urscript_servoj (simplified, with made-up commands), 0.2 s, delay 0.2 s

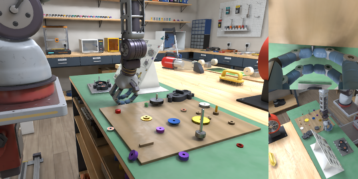R joints -16 45 134 94 22 96, 569 194 7, -5 37 -93, -99 -12 1, 0, tips 18 -9 131, 18 8 131, -18 7 130, -18 -6 130. Torso joints 520. Base. Camera 288 -566 289, 39 88 -27, 91 -41 0
servoj([-0.2718, 0.7772, 2.3338, 1.6329, 0.3806, 1.6697])
rq_move(254)
set_thumb([0.018, -0.009, 0.131])
set_index([0.018, 0.008, 0.131])
set_middle([-0.018, 0.007, 0.130])
set_ring([-0.018, -0.006, 0.130])
set_torso([0.520])
set_base([0.000, 0.000, 0.0000])

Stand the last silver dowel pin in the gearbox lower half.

servoj([-0.1282, 0.8307, 2.3498, 1.6886, 0.6341, 1.5060])
set_thumb([0.018, -0.007, 0.130])
set_index([0.018, 0.005, 0.129])
set_middle([-0.018, 0.005, 0.129])
set_ring([-0.018, -0.004, 0.129])
